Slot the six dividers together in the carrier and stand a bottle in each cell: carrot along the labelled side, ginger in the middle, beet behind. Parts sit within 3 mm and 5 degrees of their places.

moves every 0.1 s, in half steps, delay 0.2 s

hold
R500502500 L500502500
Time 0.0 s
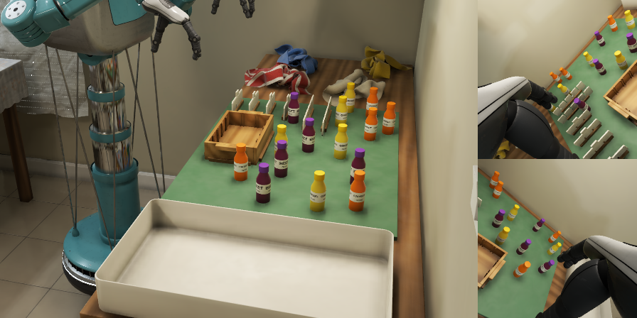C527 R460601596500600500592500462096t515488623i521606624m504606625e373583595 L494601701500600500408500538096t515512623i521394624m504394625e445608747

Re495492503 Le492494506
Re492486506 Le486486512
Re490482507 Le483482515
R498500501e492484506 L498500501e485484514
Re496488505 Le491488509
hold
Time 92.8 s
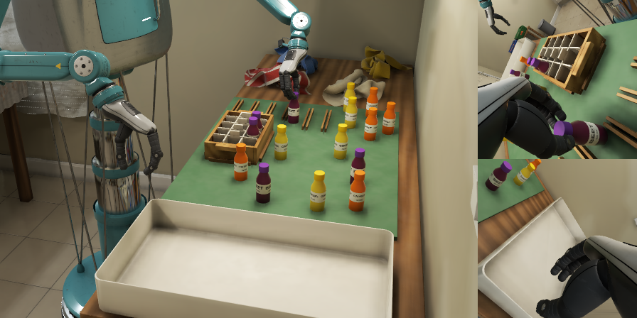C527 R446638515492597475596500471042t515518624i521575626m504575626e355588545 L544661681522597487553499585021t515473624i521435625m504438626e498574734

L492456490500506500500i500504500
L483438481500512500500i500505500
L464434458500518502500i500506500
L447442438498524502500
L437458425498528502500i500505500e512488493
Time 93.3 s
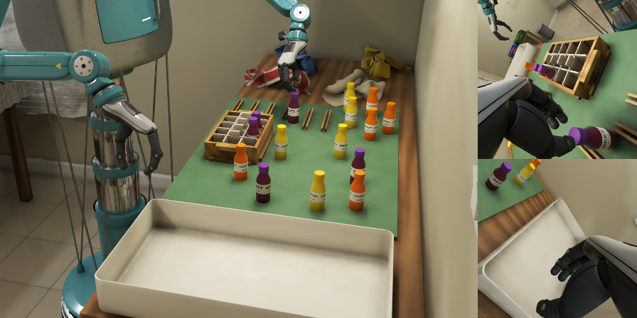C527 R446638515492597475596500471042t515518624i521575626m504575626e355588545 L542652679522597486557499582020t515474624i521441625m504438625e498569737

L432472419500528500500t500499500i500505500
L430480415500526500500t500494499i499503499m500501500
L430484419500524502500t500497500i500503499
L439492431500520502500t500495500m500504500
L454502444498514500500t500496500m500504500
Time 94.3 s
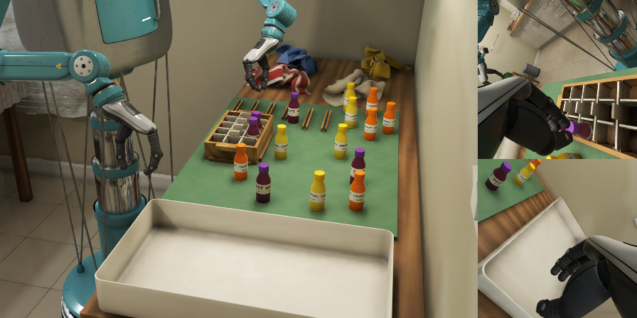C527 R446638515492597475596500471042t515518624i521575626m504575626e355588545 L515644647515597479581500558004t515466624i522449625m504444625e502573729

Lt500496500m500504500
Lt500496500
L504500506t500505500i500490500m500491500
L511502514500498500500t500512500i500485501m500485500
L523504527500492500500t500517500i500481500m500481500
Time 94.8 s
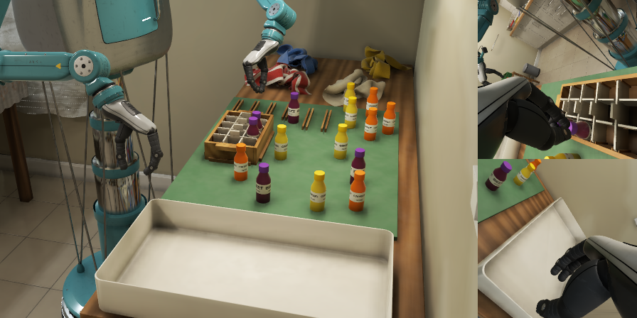C527 R446638515492597475596500471042t515518624i521575626m504575626e355588545 L515644647515597479581500558000t515461624i522449625m504449625e502573729

L540508544500486500500t500516500i500483500m500483500
L555512564500480500500t500511500
L563514577500474500500
L570514583500470500500e491474530
L572514585500468500500e493478524
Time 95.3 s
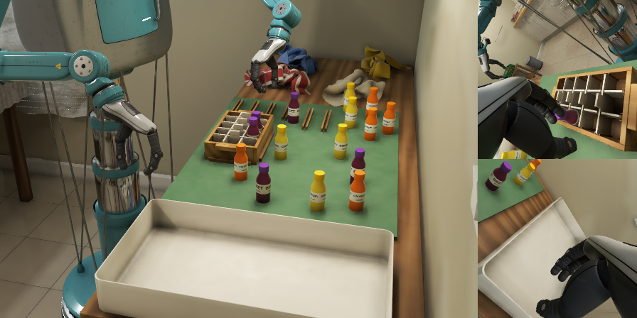C527 R446638515492597475596500471042t515518624i521575626m504575626e355588545 L525646658517597481574500568040t515480624i522425625m504425625e500569735

L567516579500472498500e495488516
L559520570500476498500
L542522550502484500500
L523524527502492500500
L508518510
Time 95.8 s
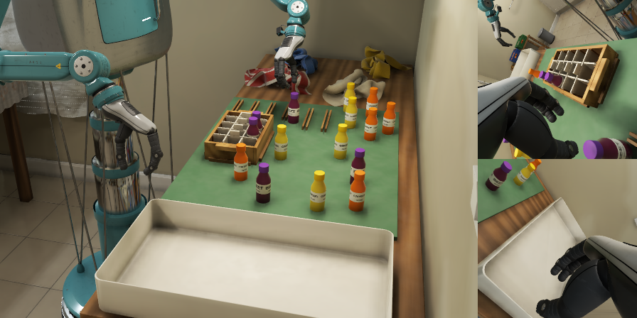C527 R446638515492597475596500471042t515518624i521575626m504575626e355588545 L541650677522596485556500583042t515482624i522425625m504424625e498566739

hold
L500502500
hold
hold
L502516500t500497500i500502500m500502500
L502532498t500495500i500504500m500505500
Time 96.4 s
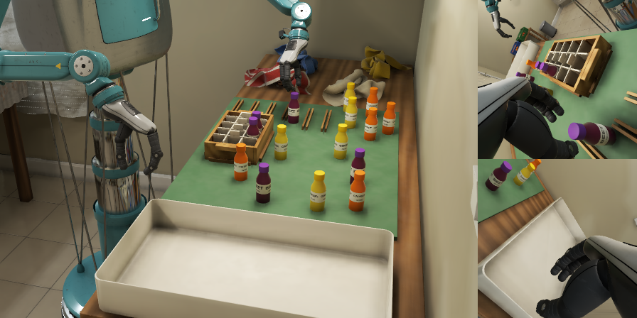C527 R446638515492597475596500471042t515518624i521575626m504575626e355588545 L544653681522597486553500585042t515482624i522425625m504424625e498569737

L500538498t500495500i500504500
L500532500t500496500i500504500m500505500
L500520500500500500500t500496500i500504500m500505500
Lt500496500i500504500m500505500
L500500500t500496500i500504500m500505500
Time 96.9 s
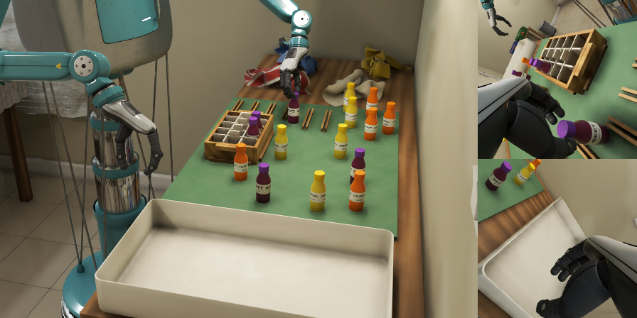C527 R446638515492597475596500471042t515518624i521575626m504575626e355588545 L544660681522597486553500585033t515477624i522429625m504429625e498574734

Lt500496500i500504500m500505500
Lt500496500i500504500m500505500
Lt500496500i500504500m500505500
Lt500501500i500504500m500499500
L500498500t500497500i499501500m500501500
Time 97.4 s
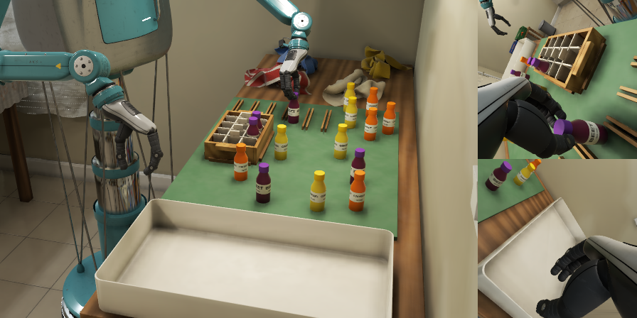C527 R446638515492597475596500471042t515518624i521575626m504575626e355588545 L544661681522597486553500585021t515472624i522435625m504437625e498575733

L500490500t500492498i499503499m500502499
L498476500500502500500t501486496i499505498m500505498
L492454490500506500500t500490497m500504498
L483438479498512500500t500490497i500507498m500505498
L464434458498520500500t500490497
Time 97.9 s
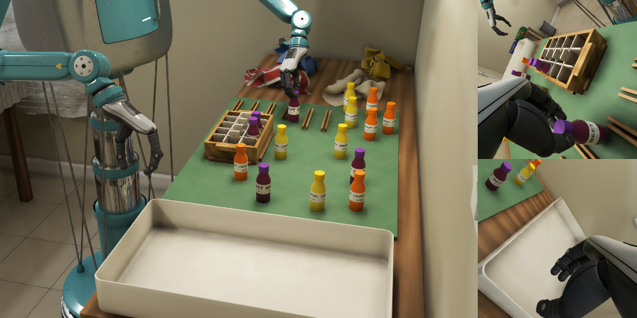C527 R446638515492597475596500471042t515518624i521575626m504575626e355588545 L544658681522597486554500584018t516470624i521436625m504438625e498571736

L447440438500524502500t501488497i500508498
L437456425500526502500t501486496m501506498e512484495
L430470419500526500500
L428478417498528500500
L430484419498526502500i499508497
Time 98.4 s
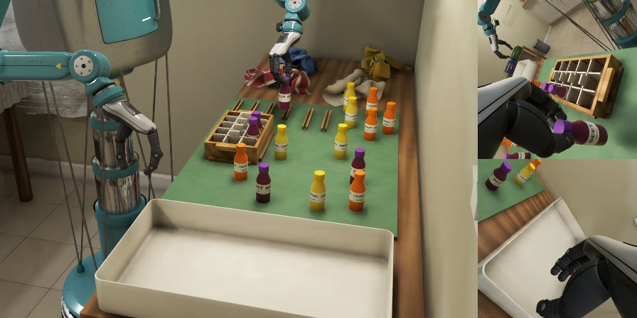C527 R446638515492597475596500471042t515518624i521575626m504575626e355588545 L531643666519597482569500572018t515470624i521437625m504438625e500565737

L439492431500520502500
L452502444500514500500
L473512467
L489520488
L498514498
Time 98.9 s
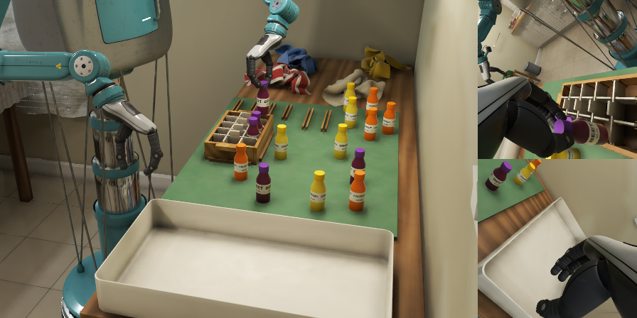C527 R446638515492597475596500471042t515518624i521575626m504575626e355588545 L516641649515597479581500559018t515470624i521437625m504438625e502571731

hold
L500500500
hold
hold
L502504500
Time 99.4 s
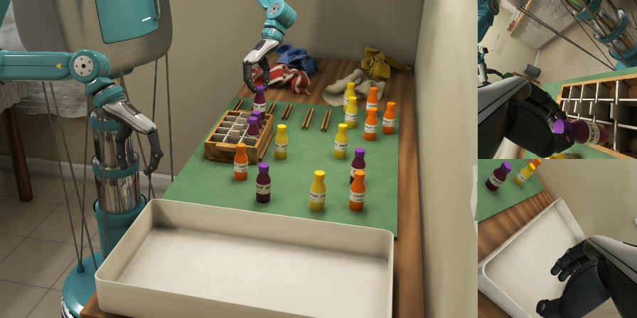C527 R446638515492597475596500471042t515518624i521575626m504575626e355588545 L515644647515597479581500558018t515470624i521437625m504438625e502573729

L502510500498500500500
L500522500
L500532500
L500544500
L498550500
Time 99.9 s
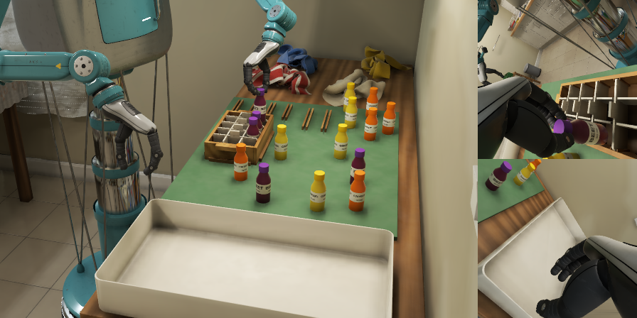C527 R446638515492597475596500471042t515518624i521575626m504575626e355588545 L515646647515596478581501558018t515470624i521437625m504438625e501574729

L498544500
L500534500
L500522500
L500514500
hold
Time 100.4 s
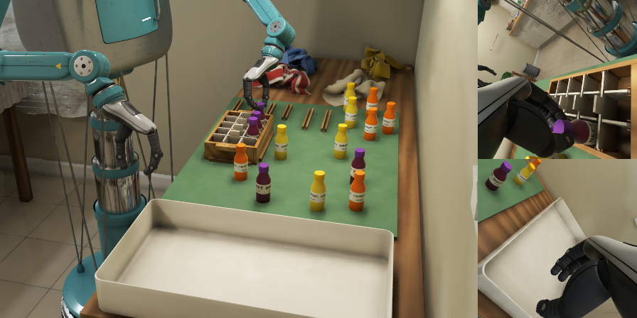C527 R446638515492597475596500471042t515518624i521575626m504575626e355588545 L515657647515596478581501558018t515470624i521437625m504438625e499580725

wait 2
Lt500493498i500504499m500503499
Lt501500500i500501500m500501500
Lt500501500i500499500m500499500
Lt500501500i500498500m500498500
Lt500502500i500497500m500497500
L500500500t500502500i500497500m500497500
L500490500t500508500i500491500m500490500
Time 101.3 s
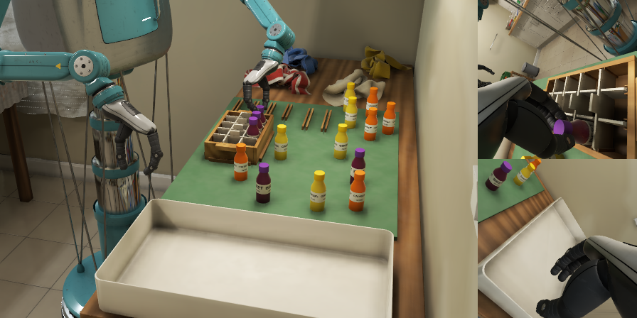C527 R446638515492597475596500471042t515518624i521575626m504575626e355588545 L515659647515596478581501558022t516472624i521435625m504436626e499580724

L500478498t500508500m500490500
L504466492
L509462480500498500500i500497500e516484495
L522470453500494500500t500502500e519496469
L533484427502490500500e519512439
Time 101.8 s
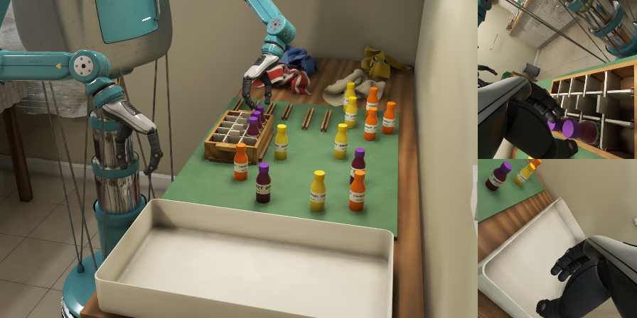C527 R446638515492597475596500471042t515518624i521575626m504575626e355588545 L516654646515596478581501559040t515480624i521426625m504425626e500579725

L540492406502490500500
L542496402502488500500
L538502410500490500500
L533508427500492500500
L522514453
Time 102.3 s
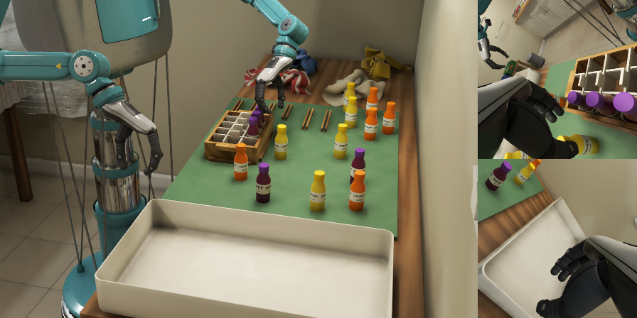C527 R446638515492597475596500471042t515518624i521575626m504575626e355588545 L526651623517597481575500566042t515482624i521425625m504425626e505582704

L509516478500498498500
L502512494500498498500
hold
hold
hold
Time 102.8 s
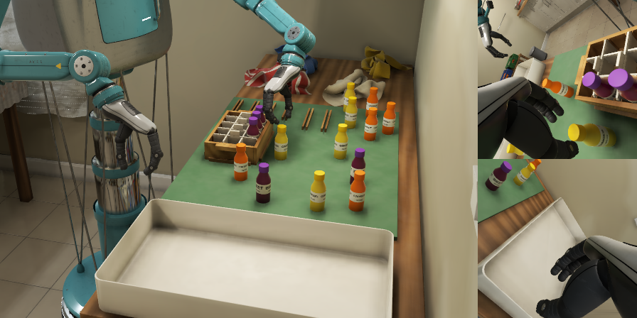C527 R446638515492597475596500471042t515518624i521575626m504575626e355588545 L529654617517597481574500568042t515482624i521425625m504425626e505583696

L502516500t500497500i500502500m500503500
L504532500t500494500i500504500m500506500
L502538500i500504500
L500532500t500495500i500504500m500506500
L500520500t500496500i500504500m500506500
Lt500496500i500504500m500506500
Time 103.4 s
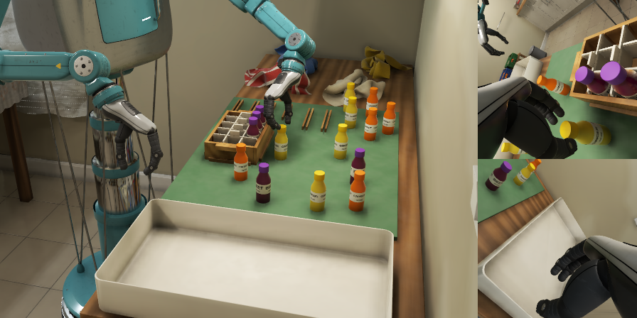C527 R446638515492597475596500471042t515518624i521575626m504575626e355588545 L529659617517597481574500568033t515477624i521428625m504430626e503585693

Lt500496500i500504500m500506499
Lt500496500i500504500m500506499
Lt499496500i500504500m500506500
Lt499500500i500504500m500500499
Li500504500m500499499
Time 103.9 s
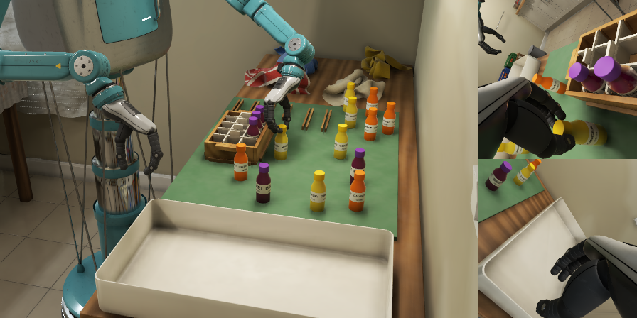C527 R446638515492597475596500471042t515518624i521575626m504575626e355588545 L529661617518597481573500568022t516472625i521434625m504438625e502586691

L500498500i500504500
L500490500t500495499i500501500m500502500
L500478500t501489498i500503499m500504500
L498456500
L496432502t501490497i499504498m500504498
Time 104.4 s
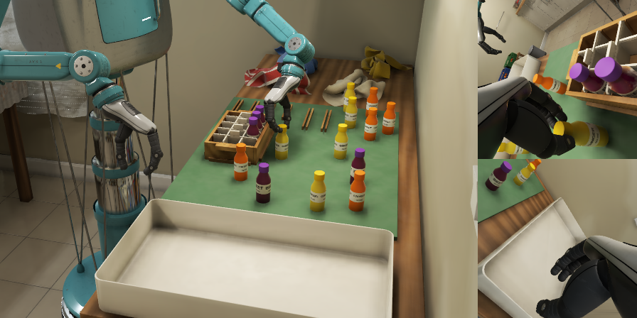C527 R446638515492597475596500471042t515518624i521575626m504575626e355588545 L529660617518597481573500568021t515473625i521438626m504437625e503586692

L488414505t501490497i499506498m500505498e524466549
L478404507t500489497i499507498e522462553
L461406514t500487497m501506498e516464557
L443416520i500508498
L423442527
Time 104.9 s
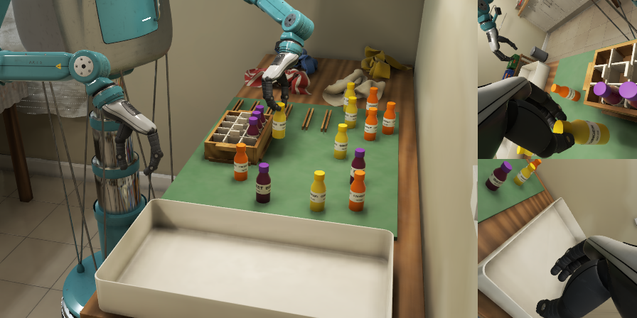C527 R446638515492597475596500471042t515518624i521575626m504575626e355588545 L527642617518597481573499568018t516470624i521437625m503438626e507579702

L409468532498500502500t500487496
L407498534
L417520530
L441542521
L466554511
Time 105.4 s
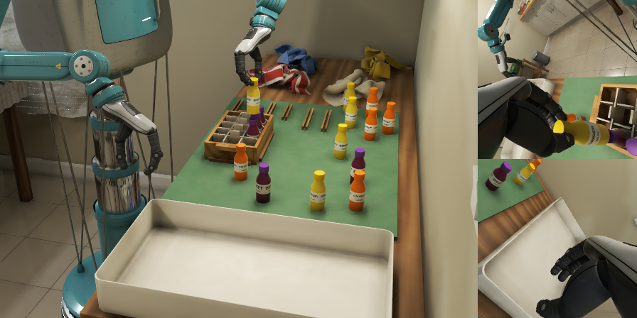C527 R446638515492597475596500471042t515518624i521575626m504575626e355588545 L507630625518596481573500568017t516470624i521438625m504438626e507574717

L484548505
L496532502
L500516500
hold
hold
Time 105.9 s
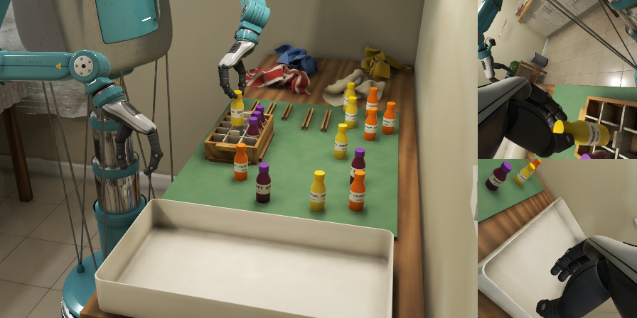C527 R446638515492597475596500471042t515518624i521575626m504575626e355588545 L498641628518597481573500568017t516470624i521438625m504438626e503579720

hold
L498502500496500498500
L498508502492500498500
L498520502
L500532502496500500500
L500548500
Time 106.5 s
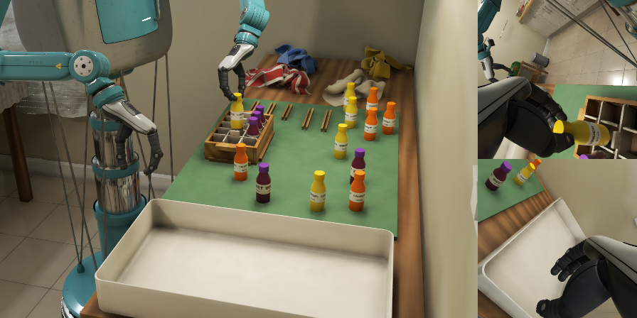C527 R446638515492597475596500471042t515518624i521575626m504575626e355588545 L498642628518596478573502568017t516470624i521438625m504438626e502579721

L500560500
L498558500
L500546500
L500530500m500507497
L500516502
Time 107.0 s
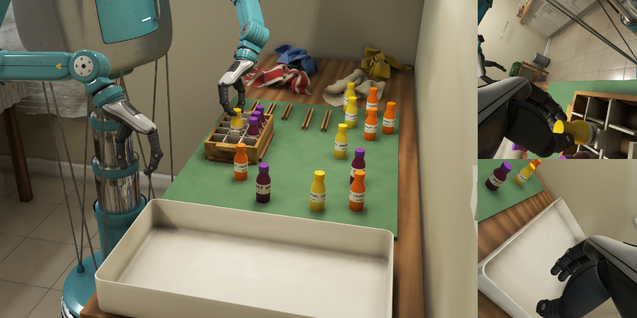C527 R446638515492597475596500471042t515518624i521575626m504575626e355588545 L498656628518596476573503568017t516470624i521438625m504438626e498585718

L500506500
hold
hold
Lt500491498i499505498m500505498
L500500500500498500500t500497499i500502499m500502499
Lt500501500i500499500m500499500
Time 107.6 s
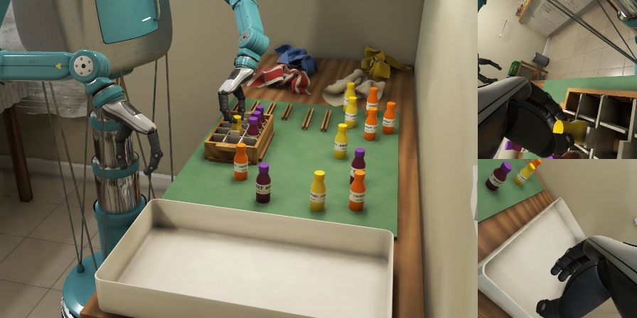C527 R446638515492597475596500471042t515518624i521575626m504575626e355588545 L498659628518595476573503568017t515470624i521438625m504438625e498586718

Lt500501500i500499500m500498500
Lt500501500i500498500m500498500
Lt500502500i500497500m500498500
L500490500t500505500i500494500m500494500
L500480500t500510500i500489500m500489500
L502468494t500508500i500491500
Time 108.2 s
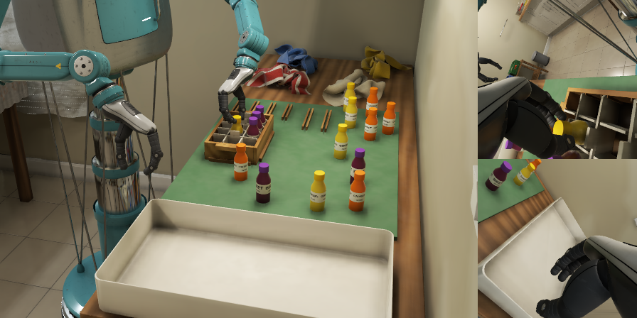C527 R446638515492597475596500471042t515518624i521575626m504575626e355588545 L498659628518596477573503569024t515473625i521435625m504435626e498586718

L503462482502500500500
L504470456t500501500
L505482428502500500500
L504492408504500502500
L506496398e510512397
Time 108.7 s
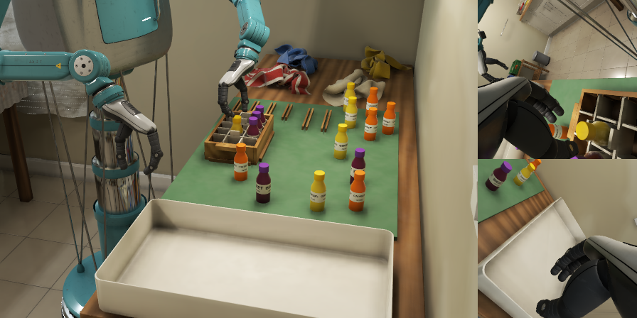C527 R446638515492597475596500471042t515518624i521575626m504575626e355588545 L499651619518596478573502569042t515482625i521425625m504425626e500585712

L507498394504500500500e505506392
L507498396504500500500
L504502408
L505506426502500500500
L504514456
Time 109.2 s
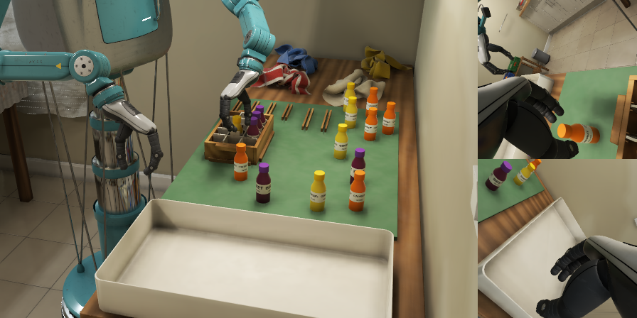C527 R446638515492597475596500471042t515518624i521575626m504575626e355588545 L500651595517597481573501569042t515482625i521425625m504425626e501588689

L501518480500500498500
hold
L500504500
hold
hold
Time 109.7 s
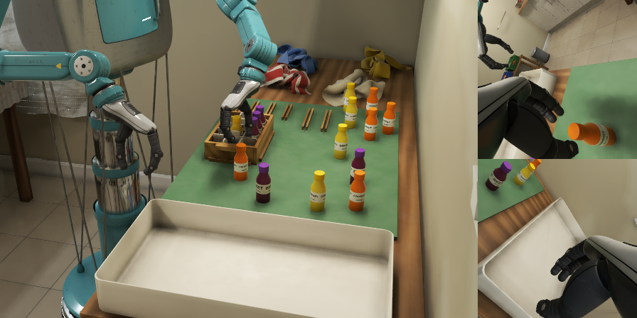C527 R446638515492597475596500471042t515518624i521575626m504575626e355588545 L501654586518597482573500568042t515482625i521425625m504425626e498588676

hold
L500516500t500494500i500505500m501506500
L500532500
L500538500t500494500i500505500m500506500
L500532498t500495500i500505500m500506500
L500518500t500495500i500505500m500506500
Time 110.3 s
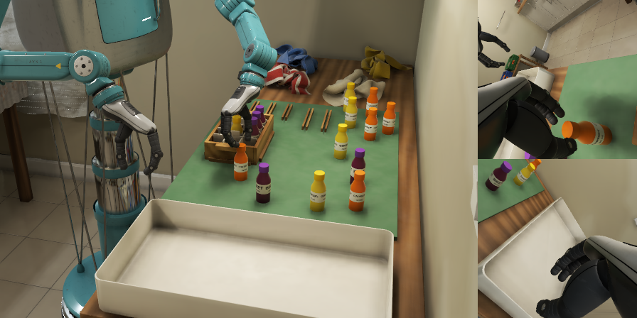C527 R446638515492597475596500471042t515518624i521575626m504575626e355588545 L501658587518597482573500568032t515477625i521429625m504430626e497589676

Lt500495500i500505500m500506500
Lt500495500i500505500m500506500
Lt500498500i500505500m500506500
L500502500t500500499i500505500m500500499
L500502500t500494498i500502499m500502498
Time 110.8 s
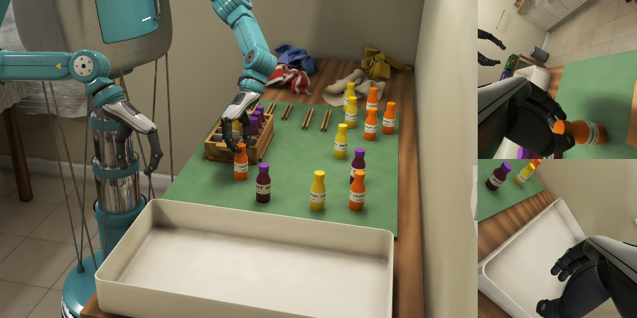C527 R446638515492597475596500471042t515518624i521575626m504575626e355588545 L501661586518597481573500568020t515472625i521436625m504437626e495590674

Lt501487497i499503498m500503498
L500498500
L500490500t501489498i500505499m500504499
L500476502t500491498
L498454506
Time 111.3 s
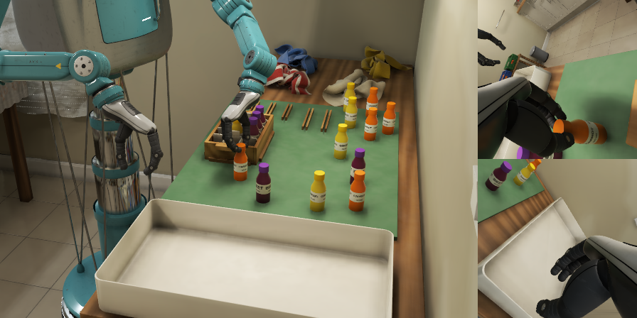C527 R446638515492597475596500471042t515518624i521575626m504575626e355588545 L501661587518597482573500568018t516470624i521436625m504437626e495590674

L495436514i499506498
L489424534t500490497i499507498m501505498
L482422557t500488497m501506498
L477432577t500487496i500508498
L472446589500502502500
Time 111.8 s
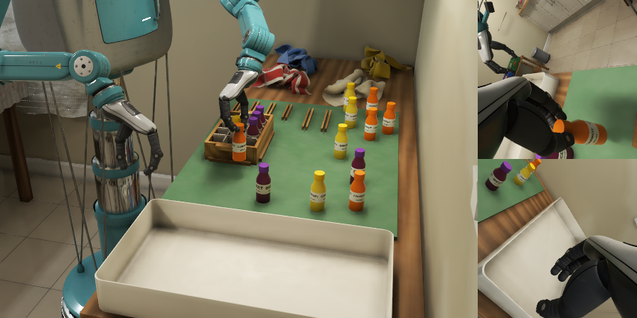C527 R446638515492597475596500471042t515518624i521575626m504575626e355588545 L499644594518597481573499569018t516470625i521437625m504437626e502586687

L470460595
L470468597
L470476597e502466598
L470482593
L475500577
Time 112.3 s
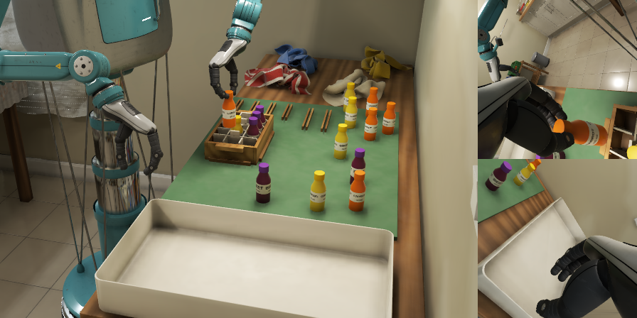C527 R446638515492597475596500471042t515518624i521575626m504575626e355588545 L492634616518596481573500568018t516470624i522437625m504437626e504582707

L482520555
L491542530
L496552510
L500546502
L500532500
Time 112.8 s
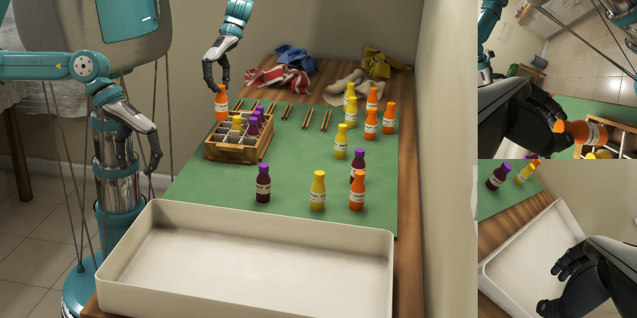C527 R446638515492597475596500471042t515518624i521575626m504575626e355588545 L487638631517597481573500568018t516470624i522437625m505437626e502576724

L498516500
hold
L500500500
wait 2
L502502500498500502500
L504508500
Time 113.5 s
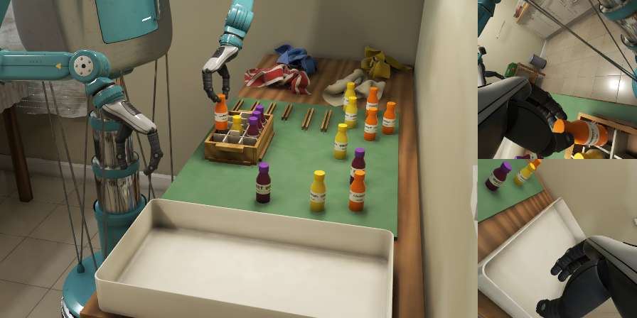C527 R446638515492597475596500471042t515518624i521575626m504575626e355588545 L487644631517597481573500568018t516470624i522437625m504437626e501579723

L504518502
L500530500
L498542500
L500550500
L500544500
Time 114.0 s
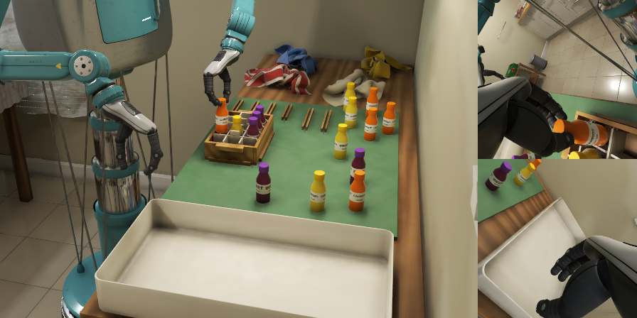C527 R446638515492597475596500471042t515518624i521575626m504575626e355588545 L487648631516597481573501568018t516470624i522437625m504437626e500580722

L500536500
L500524500
L500514500
hold
hold
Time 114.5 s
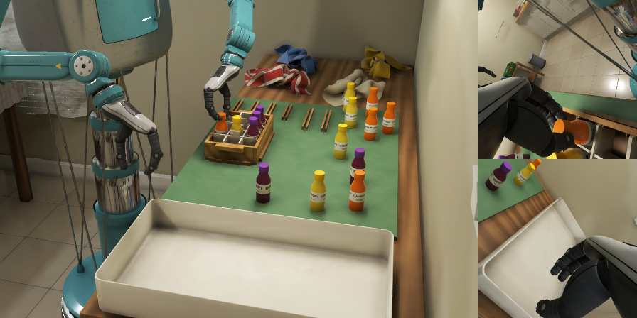C527 R446638515492597475596500471042t515518624i521575626m504575626e355588545 L487659631516597481573501568018t516470624i522437625m504437626e497585720

hold
Lt500494499i499504499m500503499
L502500500500498500500t499500500i500501500m500501500
Lt500501500i500499500m500499500
Lt500501500i500498500m500498500
Lt500501500i500497500m500497500
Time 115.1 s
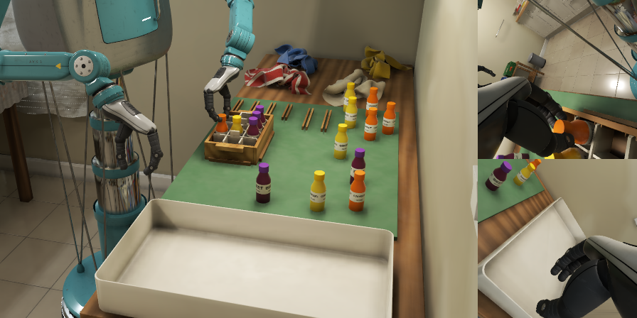C527 R446638515492597475596500471042t515518624i521575626m504575626e355588545 L487659631517597481573501568020t515471625i522436626m504437626e497585720

L500498500t500502500i500497500m500497500
L500490500t500508500i500492500m500491500
L502478500t500510500i500491500m500490499
L508466496500498500500
L521460487500494500500
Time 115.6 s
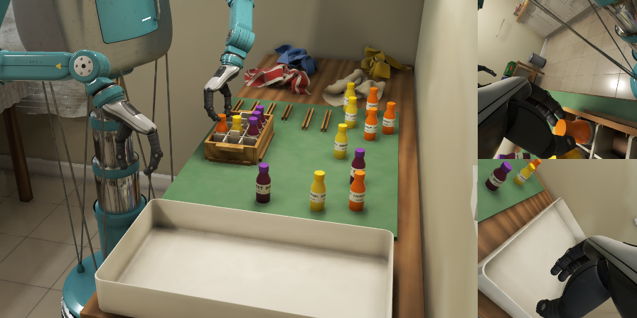C527 R446638515492597475596500471042t515518624i521575626m504575626e355588545 L487657631517597481573501569032t515476625i522430626m504430626e498584720

L547464470498486498500t500501500i499499500m500499500
L570474457498478496500
L586482446500472496500
L594484442500468494500
L596486442498468492500
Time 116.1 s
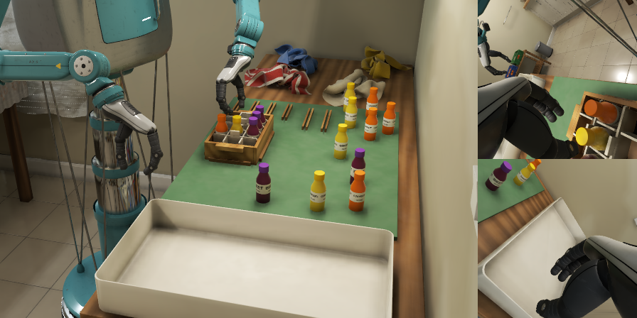C527 R446638515492597475596500471042t515518624i521575626m504575626e355588545 L499649624521596482564501577042t515482625i521425626m504424625e500582718

L596484442498468492500
L596484442498466494500
L594484442498468494500
L586488446498472494500
L572488455498478494500
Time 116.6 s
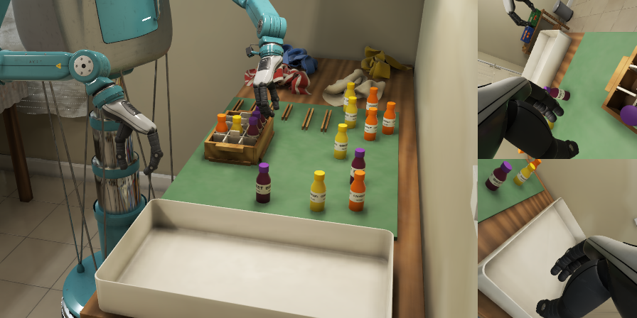C527 R446638515492597475596500471042t515518624i521575626m504575626e355588545 L525645609530595489539499592042t515482625i521425626m504424625e503584704

L551492470500488496500
L531494481500494496500
L516498491
L506500498
hold
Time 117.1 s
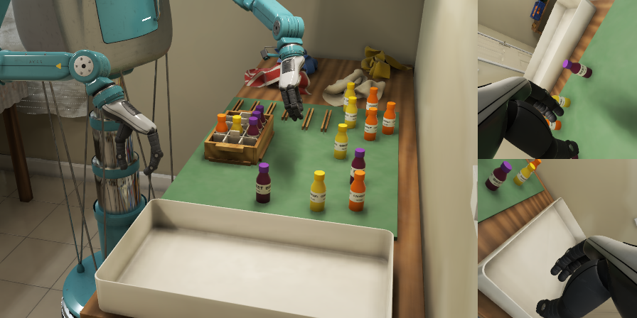C527 R446638515492597475596500471042t515518624i521575626m504575626e355588545 L539643600534594492525499597042t515482625i521425626m504424625e505583691

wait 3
R500498500
Re500506496 L500498500e506502504
Re498510494 Le508508506
Re498512492 Le508512506
Re498512492 Le508514506
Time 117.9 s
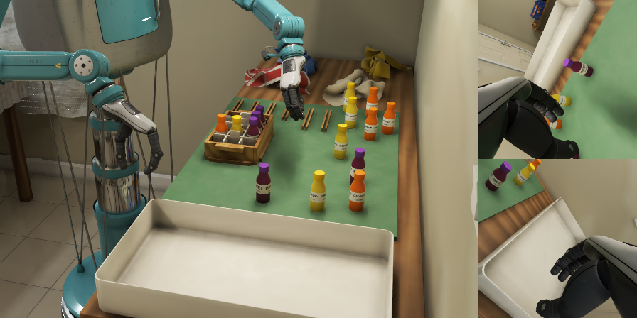C527 R446638515492597475596500471042t515518624i521575626m504575626e355588544 L539642600534594492525499597042t515482625i521425626m504424625e505583691

Re500516492 Le508516506
Re500518492 Le508518506
Re500520490 Le510520506
Re499522488 Le510522506
R500498500e499524488 Le512526505
